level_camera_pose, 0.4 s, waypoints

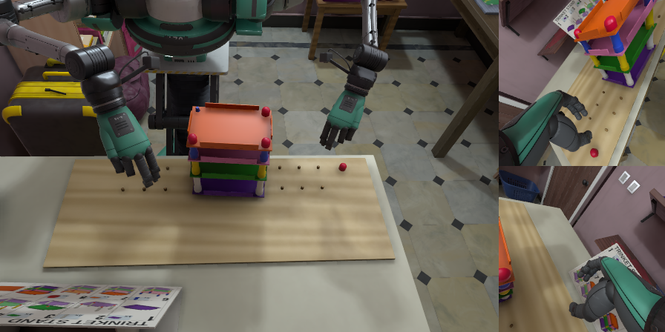R -185 605 447, 0 100 -1, 55 -1 -83, 50, tips 15 14 124, 24 79 126, 6 79 125, -10 40 66, -22 39 59. L 252 720 649, 0 100 0, 48 0 88, 28, tips 15 -25 125, 24 -68 126, 6 -68 125, -9 -40 66, -21 -39 60. Camera 862, 4 80 60, 100 -5 0
R454651362500600499555499417050t500500500i500500500m500500500r500500500l500500500 L563680412500600500548500588028t500500500i500500500m500500500r500500500l500500500

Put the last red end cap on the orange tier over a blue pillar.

Ri500500499r500500499 L579701412500600500534500594028r500500499
